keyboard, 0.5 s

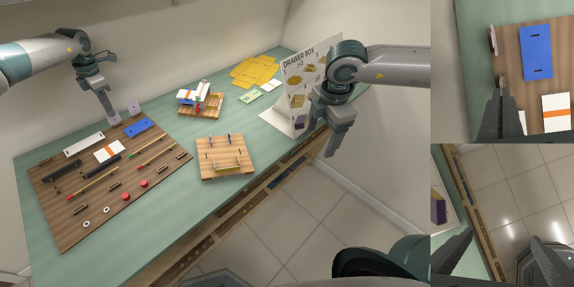R 326 452 404, 21 98 3, 16 0 -99, 100. L -408 493 585, 0 100 0, 70 0 -71, 3. Base. Camera 576, 0 76 65, 100 0 0

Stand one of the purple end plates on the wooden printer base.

L> d51 r32 s20 q5 l1 x3
